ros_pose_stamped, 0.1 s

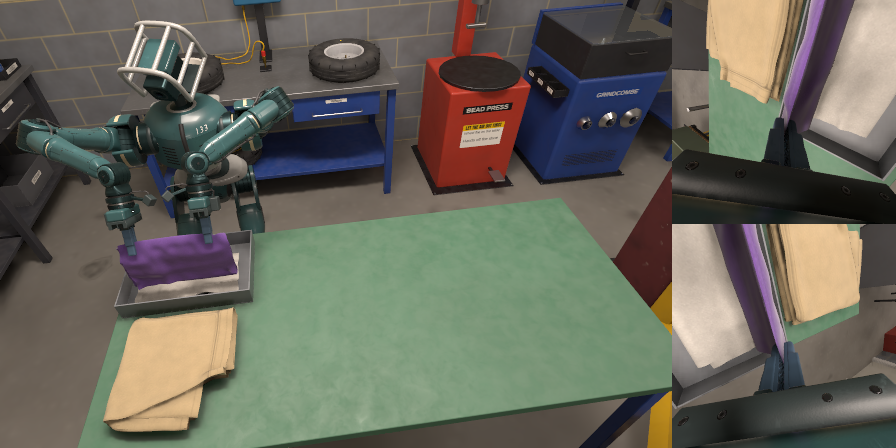R 564 -124 1015, 51 0 -86, 86 -3 51, 3. L 570 83 1020, 50 -2 -86, -86 4 -50, 3. Base. Camera 1434 325 1823, -72 9 -69, 17 98 -5
right_pose: {position: {x: 0.5644, y: -0.1239, z: 1.0146}, orientation: {x: 0.693, y: 0.671, z: 0.187, w: 0.185}}
right_gripper: {position: 0.0033}
left_pose: {position: {x: 0.5698, y: 0.0828, z: 1.0201}, orientation: {x: -0.667, y: 0.698, z: -0.187, w: 0.181}}
left_gripper: {position: 0.0032}
base: {forward: 0.0000, left: 0.0000, turn_left: 0.000}

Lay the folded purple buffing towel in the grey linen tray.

right_pose: {position: {x: 0.5703, y: -0.1283, z: 1.0104}, orientation: {x: 0.693, y: 0.671, z: 0.187, w: 0.185}}
right_gripper: {position: 0.0000}
left_pose: {position: {x: 0.5762, y: 0.0791, z: 1.0166}, orientation: {x: -0.667, y: 0.698, z: -0.187, w: 0.181}}
left_gripper: {position: 0.0000}
